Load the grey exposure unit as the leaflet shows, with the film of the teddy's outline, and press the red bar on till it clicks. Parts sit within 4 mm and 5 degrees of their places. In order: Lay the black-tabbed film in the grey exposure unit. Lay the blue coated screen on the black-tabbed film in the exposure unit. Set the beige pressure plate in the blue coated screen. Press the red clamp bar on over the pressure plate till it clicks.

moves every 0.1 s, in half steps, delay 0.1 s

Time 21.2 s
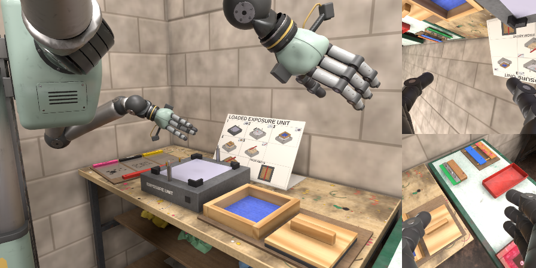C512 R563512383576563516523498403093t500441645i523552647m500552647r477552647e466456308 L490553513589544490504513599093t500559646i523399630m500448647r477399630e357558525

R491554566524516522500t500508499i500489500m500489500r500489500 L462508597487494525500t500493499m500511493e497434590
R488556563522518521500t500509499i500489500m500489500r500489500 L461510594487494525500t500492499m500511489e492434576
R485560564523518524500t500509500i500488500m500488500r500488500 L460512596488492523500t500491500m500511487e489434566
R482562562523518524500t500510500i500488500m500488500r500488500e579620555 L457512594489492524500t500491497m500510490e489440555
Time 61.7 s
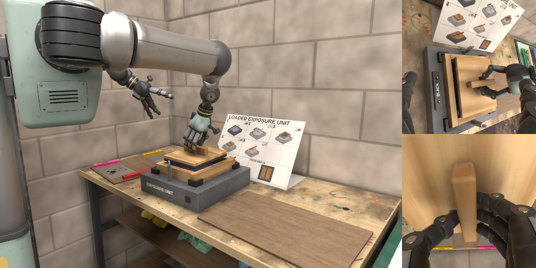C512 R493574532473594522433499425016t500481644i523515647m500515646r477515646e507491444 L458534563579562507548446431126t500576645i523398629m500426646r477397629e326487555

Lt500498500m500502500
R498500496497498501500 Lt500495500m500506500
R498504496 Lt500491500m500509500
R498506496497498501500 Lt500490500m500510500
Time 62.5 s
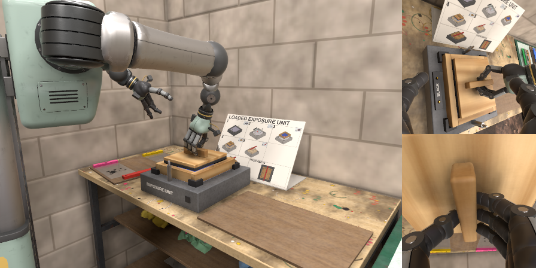C512 R493577532472594520434496425016t500481644i523515647m500515646r477515646e505492446 L458534563579561507548446431106t500563645i523398629m500440647r477397629e326487555

R500506496 Lt500494499m500512500
R499506497 Lt500493499m500512500
R498506496 Lt500492500m500512500
R499506494 Lt500491500m500512500
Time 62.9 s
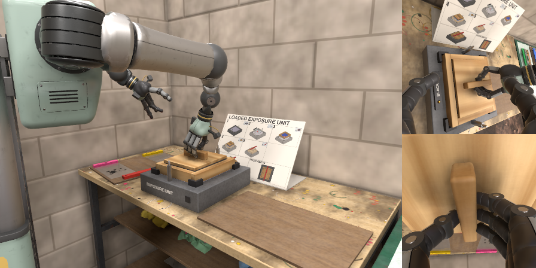C512 R492579532472594520434497425016t500481644i523515647m500515646r477515646e504493446 L458534563579561507548446431082t500555645i523398629m500455647r477397629e326487555

R500506496 Lt500491500m500512500
R499506497 Lt500491500m500505500
R498506496 Lt500491500m500505500
R498506496 Lt500491500m500503500
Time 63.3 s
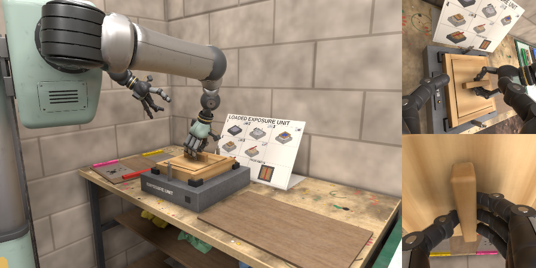C512 R492582532472594520434497425016t500481644i523515647m500515646r477515646e504495446 L458534563579561507548446431060t500546645i523398629m500468647r477397629e326487555

R500506496 Lt500490500
R499506497 Lt500489500
R499506497 Lt500496499i500501501m500508498r500501501
R498506496 Lt500499500i500499500m500501500r500500499
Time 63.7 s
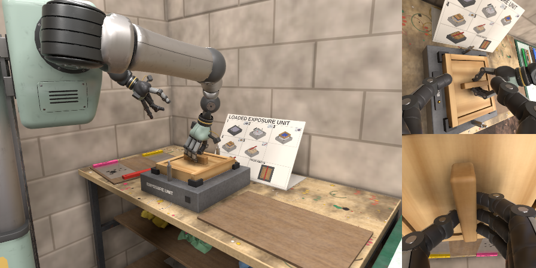C512 R492584532472594520434496425016t500481644i523515647m500515646r477515646e503496447 L458534563579561507548446431048t500536645i523398629m500470647r477397629e326487555

R499506494 Lt500498500m500499500r500500499
R499506494 Lt500497500i500501500m500502500r500500499
R499504497 Lt500491498i500503503m500512497r500502502
R498504496 Lt500498500i500499499m500499500r500499500
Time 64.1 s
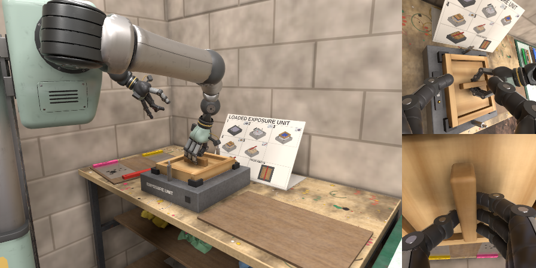C512 R492586532472594520434497425016t500481644i523515647m500515646r477515646e503497447 L458534563579561507548446431043t500533645i523398630m500472646r477398629e326487555

R499496497 Li500496496m500495501r500500501
Li500497497r500499499
R499496497 Li500497497
Li500498498
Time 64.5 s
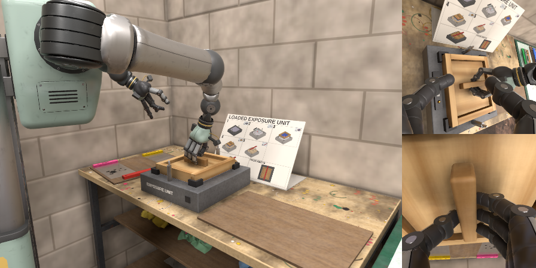C512 R493586532472594520434496425016t500481644i523515647m500515646r477515646e503497447 L458534563579562507548446431040t500530645i523400631m500472646r477397629e326487555

Lr500497497
Lr500496496
R498498496t500524489i500484493m500486494r500486494 Lr500496496
Rt500510497i500493498m500494498r500494498 L492514502503500507500
Rt500499500i500501500m500501500r500501500 L482538510505502515500
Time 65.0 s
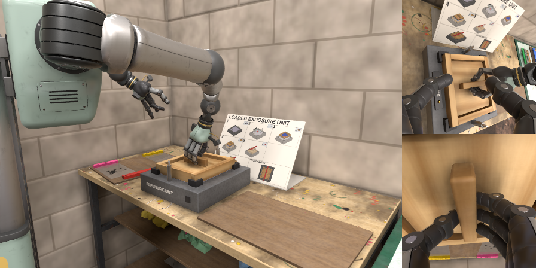C512 R492586532472594520434497425016t500481644i523514647m500515646r477515646e503497447 L458534563579561507548446431042t500531645i523401632m500471647r477401632e326487555

L472562518505502525500
Ri500501500m500501500r500501500 L465580525507502530500
Rt500500499i500501500m500501500r500501500 L462588526507502533500r500496496
Rt500499500i500502500m500502500r500502500 L459590526508502536500
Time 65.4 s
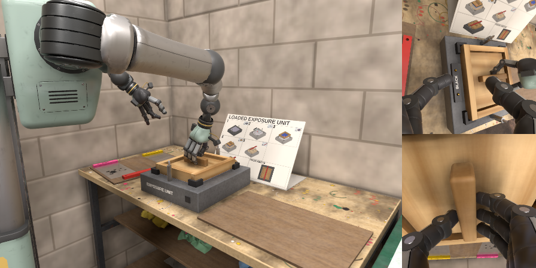C512 R492586532472594520434497425020t500479645i523516647m500516647r477516646e503497447 L452547567568573508555457428042t500531645i523401632m500471647r477401633e329485558

R498492496t500494500i500507500m500507500r500508500 L459588526508504536500
R499482494t500489500i500512499m500511500r500510500 L461588527509504534500r500496496
R500462496t500488500m500510500r500510500 L462590526511502535500
R502444494t500493500m500507500 L463592524509502534500
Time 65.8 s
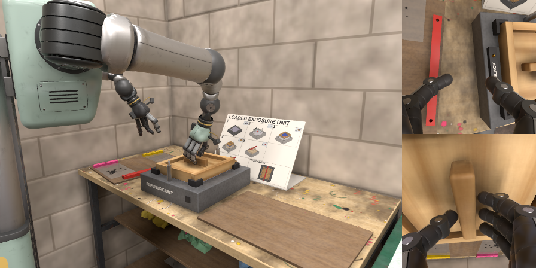C512 R492585532472594520435497424030t500474645i523522647m500522647r477522646e503496447 L443567574547587511561477425042t500531645i523401632m500471647r477402633e337484564

R512434481501500498500t500498500 L468592520508502529500r500496496
R525432464500500496500i500502500m500503500r500503500 L473596516507502526500
R539430449502500494500t500497500i500505500m500505500r500505500 L481596511505500518500
R547434437503500492500t500493500i500508500m500508500r500508500e547450437 L488592507502500511500e556518519
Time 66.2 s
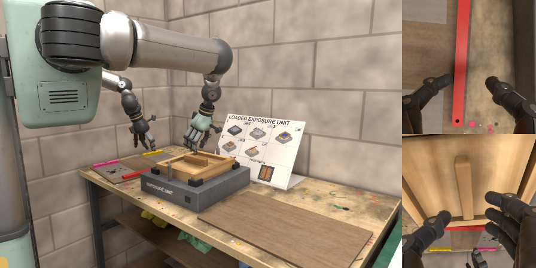C512 R495572529474594520434498425043t500468645i523529646m500529647r477529647e509489441 L436589579527595516563495423042t500531645i523401632m500471647r477402633e349486570

R550436432503502492500t500490500i500511500m500510500r500511500e545446434 L492570502503500507500r500496496e544510516
R550436432503500492500t500488500i500512500m500512500r500512500e536452435 L497540501e528510508
R549436434503500492500t500488500i500512500m500512500r500512500e529446436 L495522497
R549436434503500492500t500487500i500512500m500512500r500512500e523440434 L498510496r500493494
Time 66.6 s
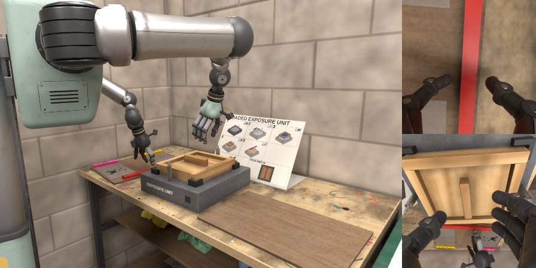C512 R506558516480595523434504425061t500460645i523539647m500539647r477539647e519479426 L434605581521596518563500423042t500531645i523401632m500471647r477402633e358489573

R551436435503500492500t500487500i500512500m500512500r500512500 L499502497
R551438435502500494500t500487500i500512500m500512500r500512500e511446438 Lr500496496
R550438437502500494500t500487500i500512500m500512500r500512500e506444442
R545444441503500492500t500486500i500512500m500512500r500512500e504458446
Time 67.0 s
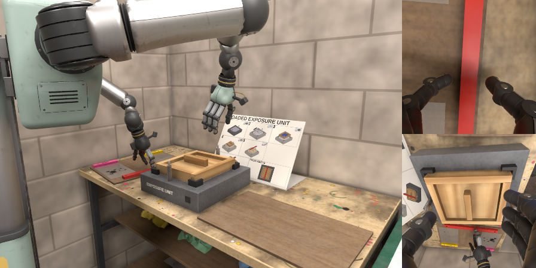C512 R518544502486596525434510425089t500446645i523553647m500553647r477553647e524466410 L434606580521596518563500423042t500531645i523401632m500471647r477397629e358490573

R534458455502500494500t500487500i500512500m500512500r500512500 Lr500496497
R521474471t500489500i500511500m500511500r500511500 Lr500496496
R511484483499500497500t500492501i500509500m500509500r500509500
R505492492i500506500m500506500r500506500 Lr500499499
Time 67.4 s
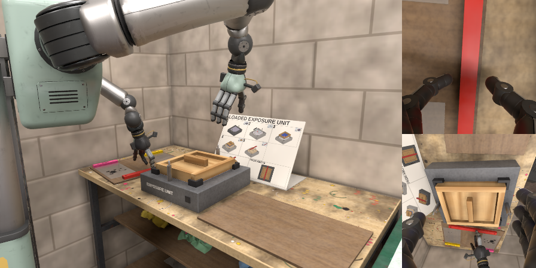C512 R525535492490596526435514426119t500432645i523568647m500568647r477568647e524460400 L434606580521596518563500423042t500531645i523401632m500471647r477398630e359490573

Rt500495500
hold
hold
hold
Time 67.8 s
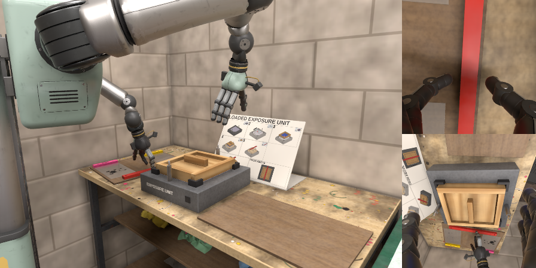C512 R526534492491596526435514426126t500424645i523574647m500574647r477574647e524459399 L434606580521596518563500423042t500531645i523401632m500471647r477397629e359490573

hold
hold
R500498496
hold
L500498496
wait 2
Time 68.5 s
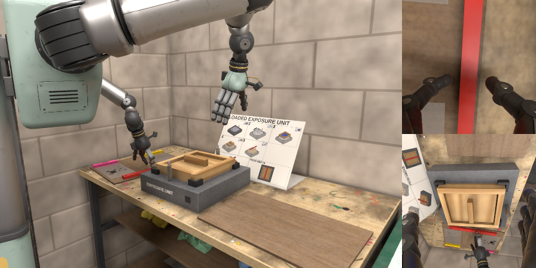C512 R526534491491596526435514426126t500424645i523574647m500574647r477574647e524459399 L434606580521596518563500423042t500531645i523401632m500471647r477397629e359490573

L498498499501500498500
L500502500503500495500
L499504497507500493500
L499506497508500491500
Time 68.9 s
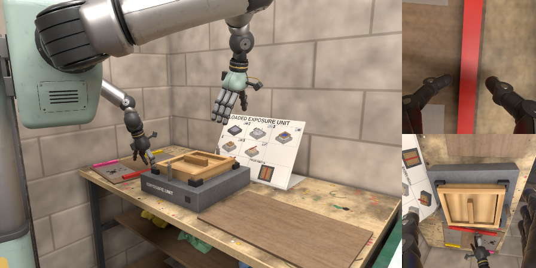C512 R526534492491596526435514426126t500424645i523574647m500574647r477574647e524459399 L434607580524595519563500423042t500531645i523401632m500471647r477397629e358490573

L498506499508500491500
L498506499507498493500
L499508497505498492500
L499508497504500493500
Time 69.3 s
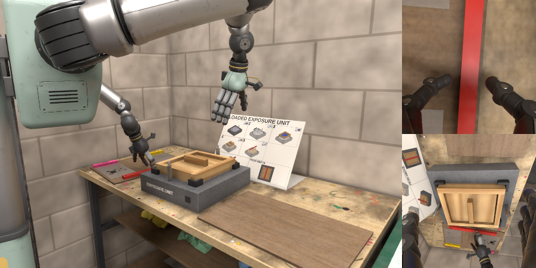C512 R526534491491596526435514426126t500424645i523574647m500574647r477574647e524459399 L434609581529593524564500423042t500531645i523401632m500471647r477397629e356491572

L498508499
L498508499
L499510497501500498500
L499510497
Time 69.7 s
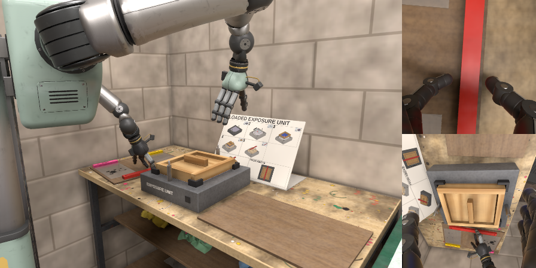C512 R526534492491596526435514426126t500424645i523574647m500574647r477574647e524459399 L434611581531592525564500423042t500531645i523401632m500471647r477397629e356492572

L499508497
L499508497
L499508497
L499508497
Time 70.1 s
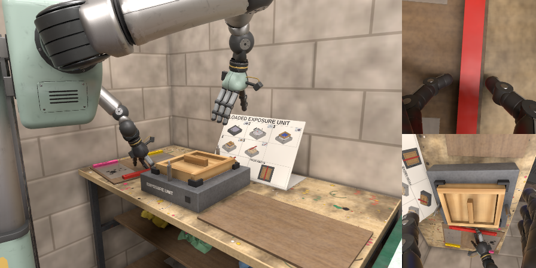C512 R526534492491596526435514426126t500424645i523574647m500574647r477574647e524459399 L434613581532591526564500423042t500531645i523401632m500471646r477397629e357493572

L499498497
hold
hold
hold
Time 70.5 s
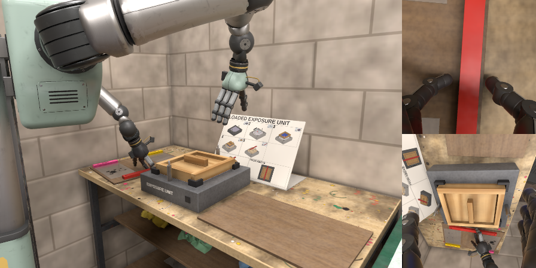C512 R526534491491596526435514426126t500424645i523574647m500574647r477574647e524459399 L434613580531591526564500423042t500531645i523401632m500471646r477397629e357493572

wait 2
Lt500498500m500502500
Lt500495500m500505500
hold
Lt500495500
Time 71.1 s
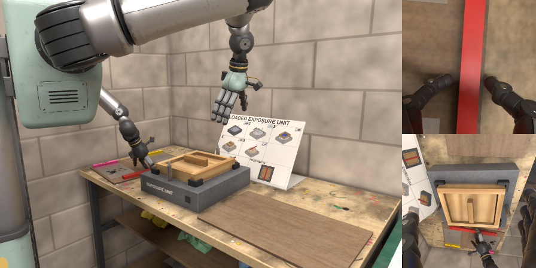C512 R526534492491596526435514426126t500424645i523574647m500574647r477574647e524459399 L434613581531591526564500423038t500528645i523401632m500472646r477397629e357493572

Lt500495500m500505500
Lt500495500m500505500
Lt500495500m500505500
L499498497t500495500m500505500
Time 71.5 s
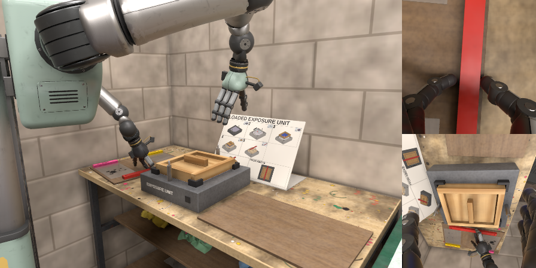C512 R526534492491596526435514426126t500424645i523574647m500574647r477574647e524459399 L434613581531591526564500423028t500523645i523401632m500477647r477397629e357493572

Lt500501500m500505500
Lm500505500
Lt500499500m500502500
Lt500486495i500499499m500520492r500503503
Lt500474489i500502501m500534481r500506505
Lt500470485i500505504m500541474r500506505
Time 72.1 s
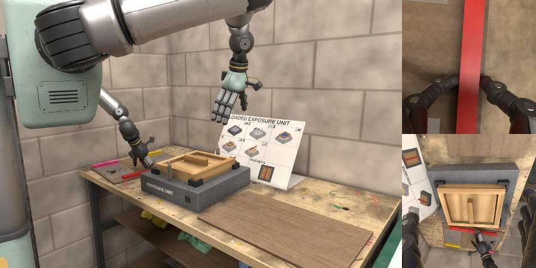C512 R526534492491596526435514426126t500424645i523574647m500574647r477574647e524459399 L434613581531591526564500423022t500521645i523401632m500481647r477398629e357493572

Lt500477489i500506505m500533482r500506505
Lt500483494i500506505m500525489r500506505
Lt500487496m500519492r500506505
Lr500507505
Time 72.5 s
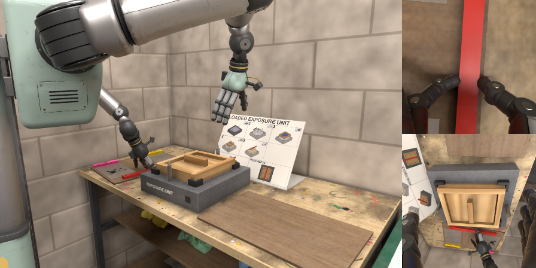C512 R526534492491596526435514426126t500424645i523574647m500574647r477574647e524459399 L434614581532591526564500423019t500519644i523408638m500482646r477404635e357493572

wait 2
Lt500485494m500522491r500503502
Lt500482493m500526488
Lt500479491m500530485
Lr500502501
L499496497t500478490m500531484
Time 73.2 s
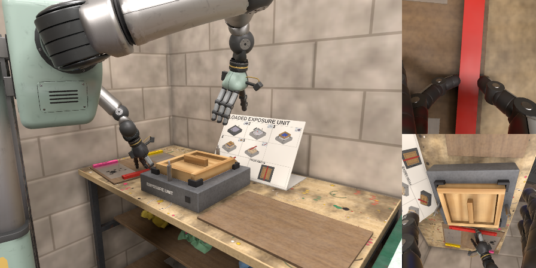C512 R526534492491596526435514426126t500424645i523574647m500574647r477574647e524459399 L434613581531591526564500423020t500519645i523413641m500482646r477410640e357493572

L499486497
L499476497t500476489m500535481r500504502
L499460497t500482493i500499499m500527488r500505503
L499452497t500486495m500521492r500505503
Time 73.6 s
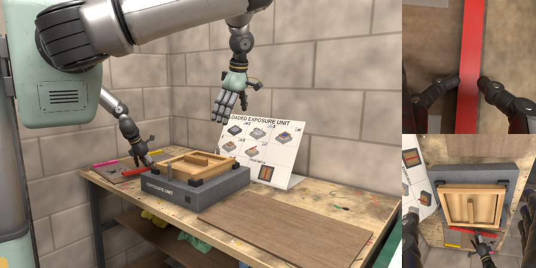C512 R526534492491596526435514426126t500424645i523574647m500574647r477574647e524459399 L434610581531591526564500423019t500519644i523413641m500482646r477414641e356492572

L498458499t500483493m500525489r500504502
L499472497t500480492m500530486r500502501
L499484497t500477490m500534482
L499490497t500475488i500495497m500538479r500501500
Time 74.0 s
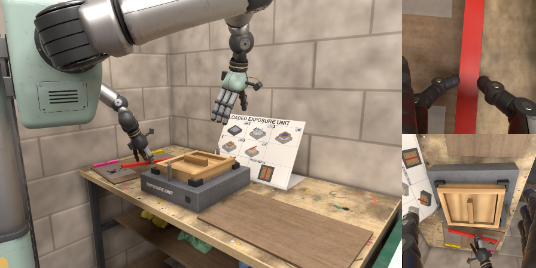C512 R526534491491596526435514426126t500424645i523574647m500574647r477574647e524459399 L434603581532591526564500423020t500519644i523416643m500482646r477418644e351489571

Lt500472486m500541475
L499496497t500471485m500543473r500502501
Lr500503501
hold
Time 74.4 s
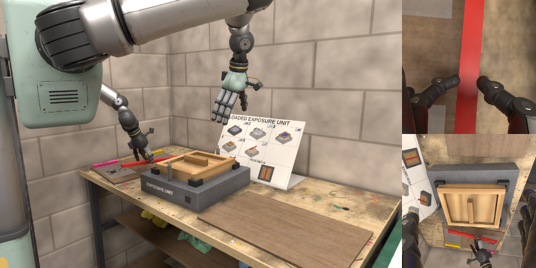C512 R526534492491596526435514426126t500424645i523574647m500574647r477574647e524459399 L434602580531591526564500423019t500518644i523412641m500482646r477419644e351489571

L500492496
L508474488503498499500
L517450477505496496500
L525430464504494493500
